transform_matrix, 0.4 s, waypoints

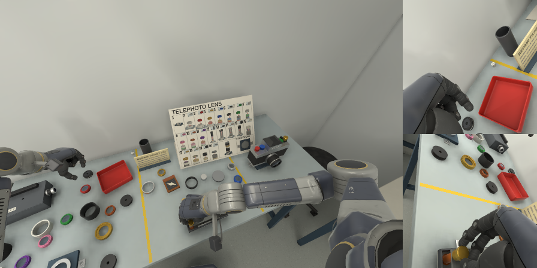R 308 4 75, 2 0 -100, 29 96 0, 3, tips 12 36 123, 26 61 126, 6 47 119, -10 43 56, -22 42 51. L 483 397 193, 0 0 -100, -99 17 0, 21, tips 15 -22 125, 15 -72 126, 6 -44 74, -10 -40 66, -21 -39 60. Base. Camera 115 -10 702, 70 -8 -71, -11 -99 0
right matrix: -0.957 0.290 0.015 0.308 0.290 0.957 -0.002 0.004 -0.015 0.003 -1.000 0.075; gripper: 0.003; thumb: 0.012 0.036 0.123; index: 0.026 0.061 0.126; middle: 0.006 0.047 0.119; ring: -0.010 0.043 0.056; little: -0.022 0.042 0.051
left matrix: -0.167 -0.986 -0.001 0.483 -0.986 0.167 -0.003 0.397 0.003 0.000 -1.000 0.193; gripper: 0.021; thumb: 0.015 -0.022 0.125; index: 0.015 -0.072 0.126; middle: 0.006 -0.044 0.074; ring: -0.010 -0.040 0.066; little: -0.021 -0.039 0.060
base: 0.000 0.000 0.000

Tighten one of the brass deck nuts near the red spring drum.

right matrix: -0.956 0.292 0.011 0.308 0.292 0.956 -0.002 0.004 -0.011 0.001 -1.000 0.074; gripper: 0.000; thumb: 0.025 0.071 0.105; index: 0.018 0.032 0.112; middle: 0.006 0.055 0.125; little: -0.021 0.041 0.051
left matrix: -0.167 -0.986 -0.001 0.482 -0.986 0.167 -0.004 0.398 0.004 0.000 -1.000 0.193; thumb: 0.015 -0.022 0.124; middle: 0.006 -0.043 0.074
